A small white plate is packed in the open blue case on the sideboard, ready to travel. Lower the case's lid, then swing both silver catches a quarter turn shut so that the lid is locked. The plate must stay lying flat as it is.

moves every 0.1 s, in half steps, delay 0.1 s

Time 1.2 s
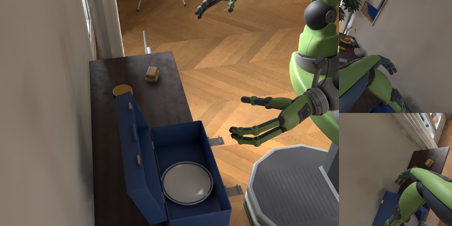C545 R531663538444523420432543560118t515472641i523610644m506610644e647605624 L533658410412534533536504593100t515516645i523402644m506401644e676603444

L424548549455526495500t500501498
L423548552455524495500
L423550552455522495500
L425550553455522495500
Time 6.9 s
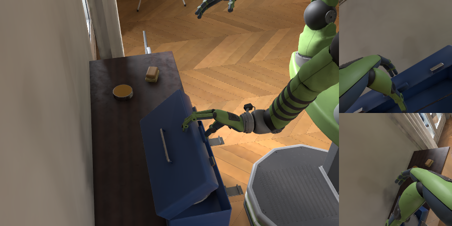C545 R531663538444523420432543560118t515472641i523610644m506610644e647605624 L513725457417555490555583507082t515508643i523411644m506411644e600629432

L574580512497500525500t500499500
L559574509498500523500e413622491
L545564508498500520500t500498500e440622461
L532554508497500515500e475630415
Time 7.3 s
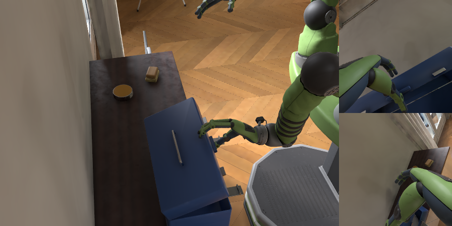C545 R531663538444523420432543560118t515472641i523610644m506610644e647605624 L524736458411544489544590506083t515509643i523411644m506411644e586645431

L527548504499500514500e508646373
L524544501499500514500t500498500e529654361
L523540500500500516500e536648376
L520534499499500514500e532624410
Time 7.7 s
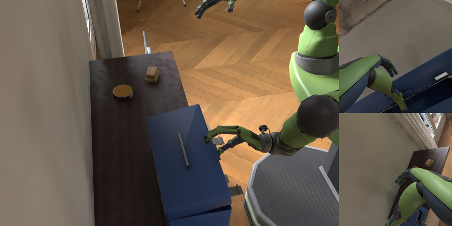C545 R531663538444523420432543560118t515472641i523610644m506610644e647605624 L528744459408538488538592505081t515507643i523411644m506411644e584666416

L516526500499500511500e526594437
L508518501e520564461
L504512502e517544471
L503508500e517530476
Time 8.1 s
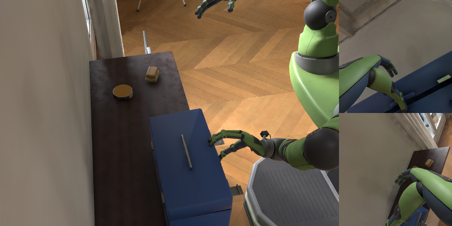C545 R531663538444523420432543560118t515472641i523610644m506610644e647605624 L530748459406533488533594504081t515507644i523411644m506411644e588683404

L503506500t500500499e516526479
L501504502t500500499e518526478
R503498500 L501504502t500501500e516526482
L501504502t500501500e518528481
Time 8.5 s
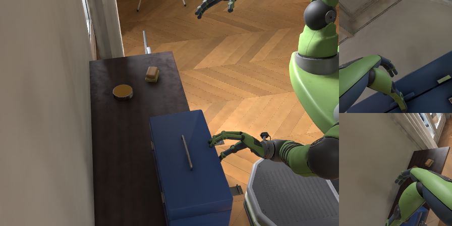C545 R531663538444523420432543560118t515472641i523610644m506610644e647605624 L530749459406533488533594504081t515507644i523411644m506411644e591687400

L500506500e518526481
L502508499e518526481
L503508500e514526486
L503504500e513518487
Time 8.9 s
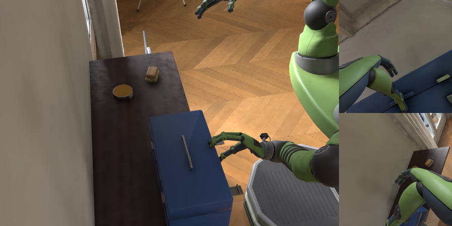C545 R531663538444523420432543560118t515472641i523610644m506610644e647605624 L530751459406533488533594504082t515508643i523411644m506411644e594692397

hold
hold
hold
hold
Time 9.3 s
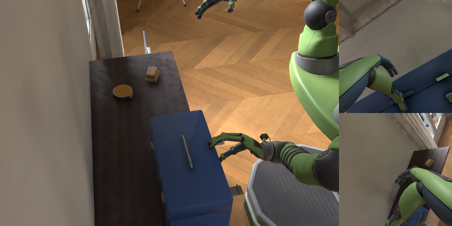C545 R531663538444523420432543560118t515472641i523610644m506610644e647605624 L530751459406533488532594504082t515508643i523411644m506411644e595694396

hold
L519502513500502500500t500503499i500496500m500496500e506522495
L534508529500504500500t500507502i500491500m500490500e514546486
L550522555500508500500t500507500m500491500e528596480
L555534577500510500500e533632484
L545546597500514500500t500505497e541660490
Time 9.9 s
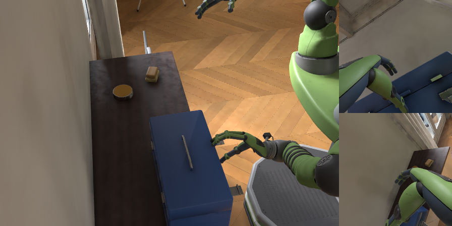C545 R531663538444523420432543560118t515472641i523610644m506610644e647605624 L534752463406533490533594503095t515513645i523403644m506403644e597699394

L531550608501516502500e542670504
L507542607500516500500e539656517
L488528597e520620528
L478504574500508497500t500501499e501568527
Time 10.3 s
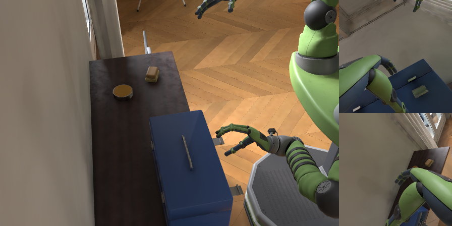C545 R531663538444523420432543560118t515472641i523610644m506610644e647605624 L539760479406533496533594501099t515516644i523402644m506402644e603725394

L476478550e486524521
L481452528500504497500t500499500e485488507
L484434513499502496500
L483426504499502496500
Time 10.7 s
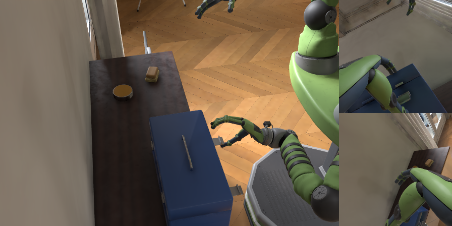C545 R531663538444523420432543560118t515472641i523610644m506610644e647605624 L535758489406535499535594500100t515517643i523402644m506402644e602731397

L477426500501500494500
L472434497
L468446495
L471460496
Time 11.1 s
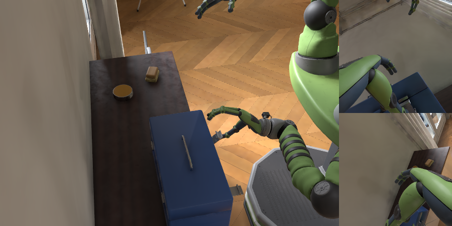C545 R531663538444523420432543560118t515472641i523610644m506610644e647605624 L532748489407537500537593500100t515517643i523402644m506402644e600725396

L476474496
L486484499
L497488497
L517494489
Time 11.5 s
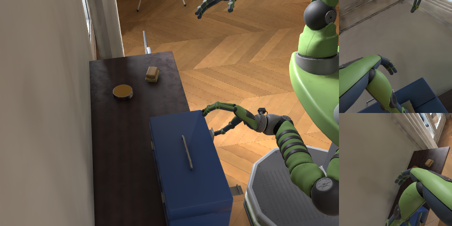C545 R531663538444523420432543560118t515472641i523610644m506610644e647605624 L528743488407538500538593500100t515517643i523402644m506402644e599721396

L535502477500496500500
L549514450499492498500
L556526426500490497500e567504456
L553530419500488497500
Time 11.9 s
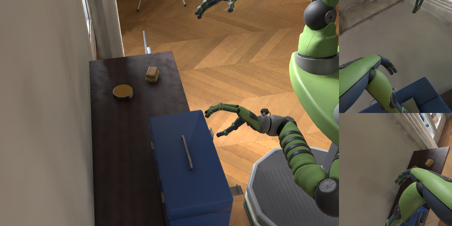C545 R531663538444523420432543560118t515472641i523610644m506610644e647605624 L532744484408538497538592501100t515517643i523402644m506402644e605720391

L544532421500488497500
L535530428500490500500
L532530428500490500500
L535538413500488503500
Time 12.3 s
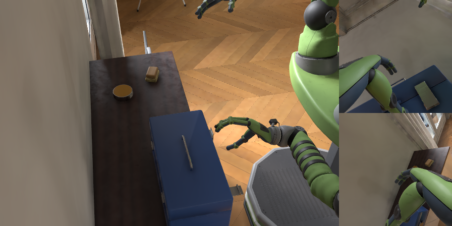C545 R531663538444523420432543560118t515472641i523610644m506610644e647605624 L539748472408539493539592503100t515517643i523402644m506402644e613720386

L538548394498486504500
L535556379498484504500
L529556374499482506500
L517548375499482506500
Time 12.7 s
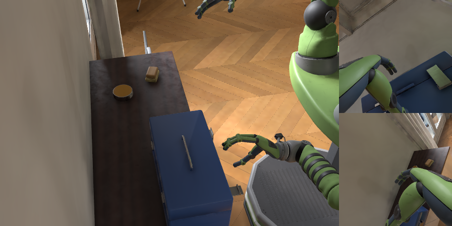C545 R531663538444523420432543560118t515472641i523610644m506610644e647605624 L544755457408538487537593505100t515517643i523402644m506402644e625718380

L508534386499484506500
L500508408498488504500e550470480
L494480433
L491452461500494500500
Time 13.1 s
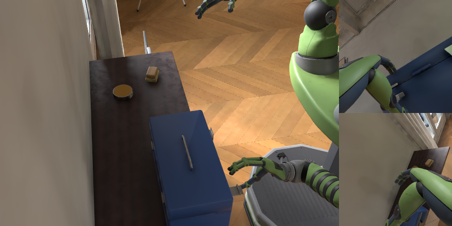C545 R531663538444523420432543560118t515472641i523610644m506610644e647605624 L546761438409535479534594508100t515517643i523402644m506402644e635715376

L489434480500496497500
L484426493501498494500
L476426496501500494500
L469434497
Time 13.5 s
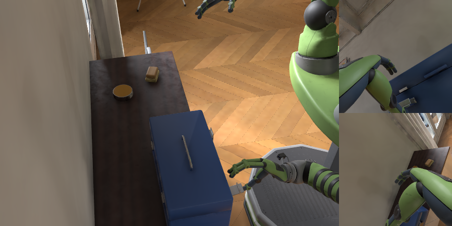C545 R531663538444523420432543560118t515472641i523610644m506610644e647605624 L544752433410536477535593509100t515517643i523402644m506402644e637703374

L466446496
L472460497
L477474498
L486484499
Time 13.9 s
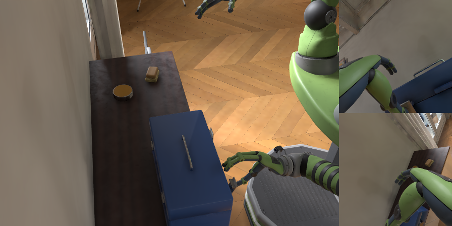C545 R531663538444523420432543560118t515472641i523610644m506610644e647605624 L539745432410538477537593509100t515517643i523402644m506402644e636697375

hold
L498496501
hold
hold
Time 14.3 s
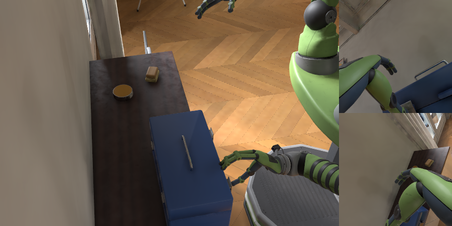C545 R531663538444523420432543560118t515472641i523610644m506610644e647605624 L537743432410537477536593509100t515517643i523402644m506402644e635695375

hold
hold
L503498503
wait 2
L509484505t500505500i500494500m500495500
L519468508t500509499i500489500m500489500
L530450509t500509498i500489500m500489500e523466497
L532446508t500506498
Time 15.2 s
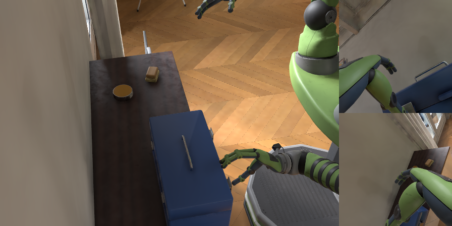C545 R531663538444523420432543560118t515472641i523610644m506610644e647605624 L538742432410538477536593509110t515522643i523396644m506396644e636694375

L523458507
hold
hold
hold
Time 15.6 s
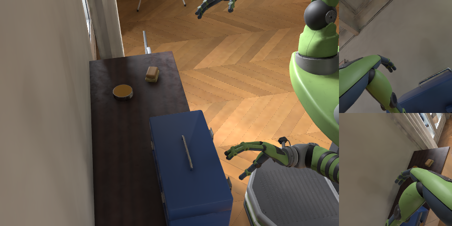C545 R531663538444523420432543560118t515472641i523610644m506610644e647605624 L542735433410538477536593509118t515527641i523390644m506390644e639689374

hold
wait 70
L508482478500506500500
L515462455500514500500
L525438426500526503500
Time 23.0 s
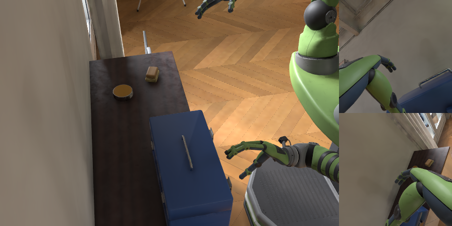C545 R531663538444523420432543560118t515472641i523610644m506610644e647605624 L542734433410537477536593509118t515528641i523390644m506390644e640688374

L531424405501534502500
L536416391500538500500
L537414387499540498500
L536416391499538498500
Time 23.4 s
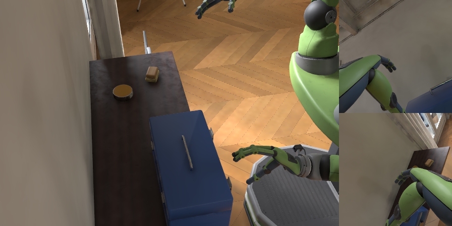C545 R531663538444523420432543560118t515472641i523610644m506610644e647605624 L546724420407536492536593504118t515528641i523390644m506390644e658663378

L533422398499536498500
L529432412500532497500
L525444429500526497500
L516462453502518499500
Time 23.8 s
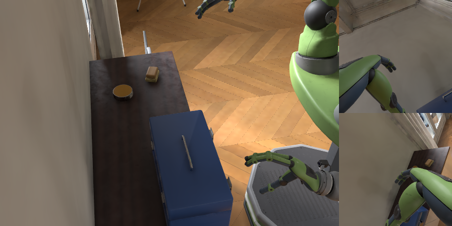C545 R531663538444523420432543560118t515472641i523610644m506610644e647605624 L551712405408537510537593496118t515528641i523390644m506390644e669641390

hold
hold
hold
hold
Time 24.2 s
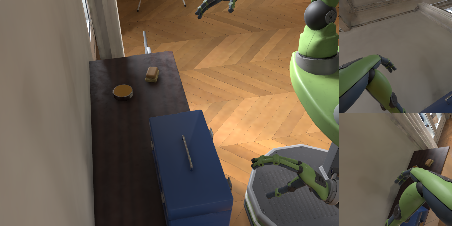C545 R531663538444523420432543560118t515472641i523610644m506610644e647605624 L553707399409537517537593493118t515528641i523390644m506390644e670637393

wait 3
L500498503
L497496503
hold
hold
L501498502
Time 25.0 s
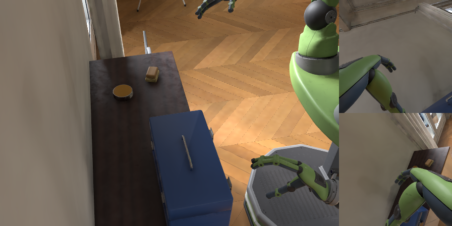C545 R531663538444523420432543560118t515472641i523610644m506610644e647605624 L553707399409537517537593494118t515528641i523390644m506390644e670637393

hold
hold
hold
hold
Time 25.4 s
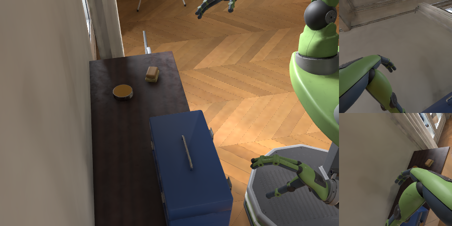C545 R531663538444523420432543560118t515472641i523610644m506610644e647605624 L553707399409537517537593493118t515528641i523390644m506390644e670637393

hold
hold
hold
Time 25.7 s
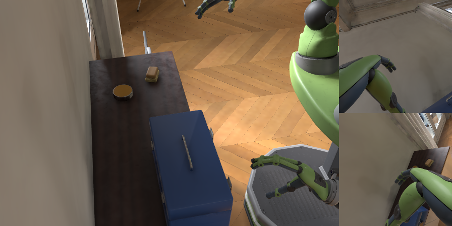C545 R531663538444523420432543560118t515472641i523610644m506610644e647605624 L553707399409537517537593493118t515528641i523390644m506390644e670637393

hold
hold
hold
hold
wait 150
done
